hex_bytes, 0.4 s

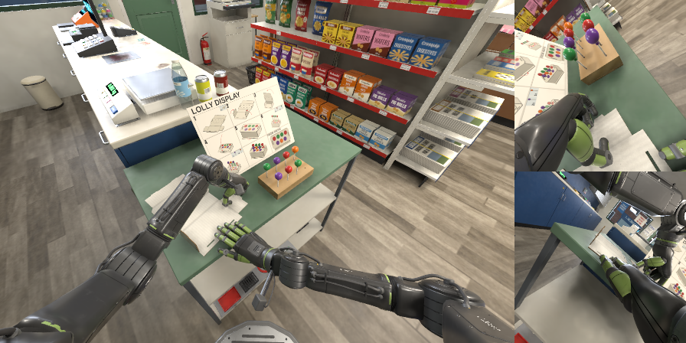R -56 651 259, -29 93 23, -74 -37 57, 30, tips 55 104 75, 27 143 97, 4 154 101, -18 145 97, -40 123 85. L -79 601 439, -11 99 -12, -62 -16 -77, 28, tips 16 -17 107, 16 -77 107, 6 -43 75, -10 -40 66, -22 -39 60. Base. Camera 1382, 0 72 70, 100 0 0

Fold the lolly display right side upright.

800800800800800800D7280080080080080080080080080080C7F8801800800800803850816800800800B4F800800800800800800800800800800800800800800800800800800
